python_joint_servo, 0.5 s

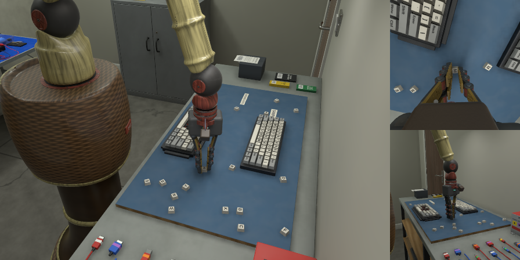R joints 20 22 40 98 1 19 -118, 483 -163 38, 0 1 -100, 99 13 0, 14. Torso joints 328. Base. Camera 531 -876 657, -9 82 -57, 99 11 0
arm.servo_j([0.352, 0.381, 0.707, 1.717, 0.020, 0.332, -2.067])
arm.gripper.move(0.014)
torso.move(0.328)
base.move(0.000, 0.000, 0.000)

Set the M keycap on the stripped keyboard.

arm.servo_j([0.252, 0.234, 0.710, 1.853, 0.004, 0.337, -1.826])
arm.gripper.move(0.009)
